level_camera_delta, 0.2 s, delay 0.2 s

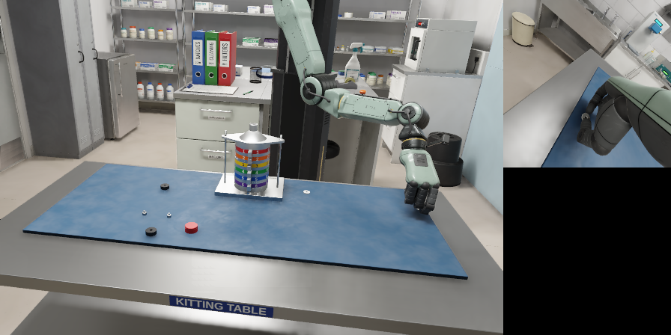R 477 491 931, 0 100 0, -8 0 -100, 5, tips 23 38 128, 24 71 130, 8 53 80, -13 50 72. Base. Camera 510, 2 38 92, 100 -4 0

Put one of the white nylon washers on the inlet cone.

R448458513500501500497t500502499i500498500m500499501r500500500 B500500500
